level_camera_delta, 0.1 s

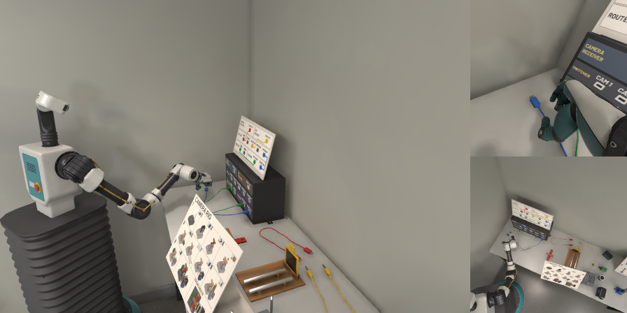R -200 773 1649, -5 92 39, 73 -23 64, 21, tips 17 21 107, 17 72 108, 6 43 74, -10 40 66, -21 39 59. Base. Camera 824, -1 33 94, 100 2 0

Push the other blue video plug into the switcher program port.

R497506511505521513501t500500500i500500500m500500499r500500500l500500500 B500500500
